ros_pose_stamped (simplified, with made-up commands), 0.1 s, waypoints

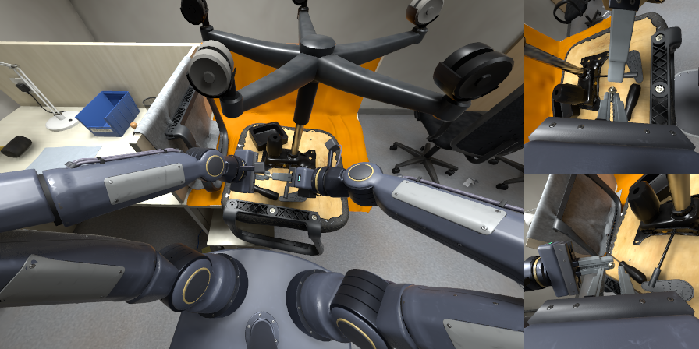R 338 3 220, 36 74 -56, 41 -67 -62, 24. L 355 49 194, 46 -52 -72, -84 0 -54, 4. Base. Head 9 54. Camera 43 11 640, 57 9 -81, 15 -99 0
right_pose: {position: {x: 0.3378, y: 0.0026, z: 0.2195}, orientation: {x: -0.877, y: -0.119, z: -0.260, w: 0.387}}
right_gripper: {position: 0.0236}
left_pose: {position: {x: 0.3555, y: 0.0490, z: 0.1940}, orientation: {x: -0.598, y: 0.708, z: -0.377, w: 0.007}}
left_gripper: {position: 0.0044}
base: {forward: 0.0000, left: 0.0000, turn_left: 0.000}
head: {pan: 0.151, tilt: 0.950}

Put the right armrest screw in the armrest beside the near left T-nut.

right_pose: {position: {x: 0.3382, y: 0.0026, z: 0.2205}, orientation: {x: -0.876, y: -0.118, z: -0.260, w: 0.388}}
left_pose: {position: {x: 0.3550, y: 0.0486, z: 0.1947}, orientation: {x: -0.595, y: 0.709, z: -0.378, w: 0.007}}
left_gripper: {position: 0.0003}
base: {forward: 0.0002, left: 0.0000, turn_left: 0.000}
head: {pan: 0.149, tilt: 0.951}
